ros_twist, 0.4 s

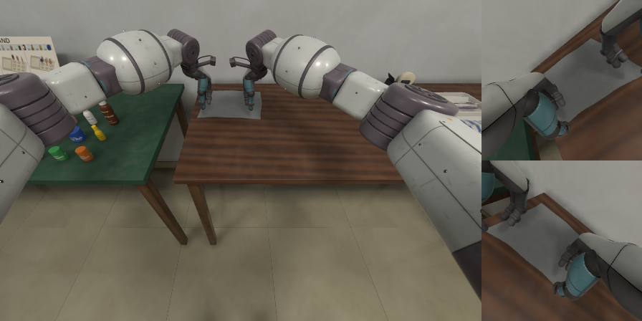R 968 -39 870, -21 -2 -98, 97 11 -21, 40, tips 21 28 153, 30 88 154, 6 88 154. L 974 162 871, -22 2 -98, -97 11 22, 39, tips 21 -28 153, 30 -88 155, 6 -88 155. Base. Head 0 49. Camera 233 0 1321, 66 0 -75, 0 -100 0

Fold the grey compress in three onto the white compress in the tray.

right_twist: {linear: {x: 0.001, y: 0.000, z: -0.079}, angular: {x: 0.00, y: 0.01, z: -0.02}}
right_gripper: {position: 0.040}
right_thumb: {thumb_x: 0.000, thumb_y: 0.000, thumb_z: 0.000}
right_index: {index_x: 0.000, index_y: 0.000, index_z: 0.000}
right_middle: {middle_x: 0.000, middle_y: 0.000, middle_z: 0.000}
left_twist: {linear: {x: 0.008, y: 0.002, z: -0.081}, angular: {x: 0.00, y: 0.00, z: 0.00}}
left_gripper: {position: 0.040}
left_thumb: {thumb_x: 0.000, thumb_y: 0.000, thumb_z: 0.000}
left_index: {index_x: 0.000, index_y: 0.000, index_z: 0.000}
left_middle: {middle_x: 0.000, middle_y: 0.000, middle_z: 0.000}
cmd_vel: {linear: {x: 0.000, y: 0.000}, angular: {z: 0.000}}
head: {pan: 0.00, tilt: 0.00}
